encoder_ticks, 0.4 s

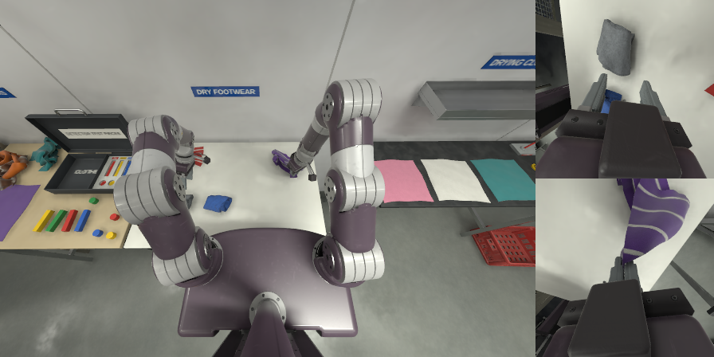R joints -7 48 -7 123 34 10 -60, 446 -121 984, 13 11 -99, 56 -83 -2, 6. L joints 17 36 45 62 157 -56 -96, 405 374 969, -36 23 -90, 92 -4 -38, 60. Torso joints 828. Base. Head 0 60. Camera 10 1 1687, 50 0 -87, 0 -100 0
1972,2593,1969,3442,2434,2164,1360,6,2247,2456,2564,2757,3829,1414,960,60,828,0,0,2048,2048,2731

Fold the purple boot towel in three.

1889,2575,1967,3504,2085,2175,1631,7,2247,2457,2564,2756,3830,1413,959,60,828,0,0,2048,2048,2731
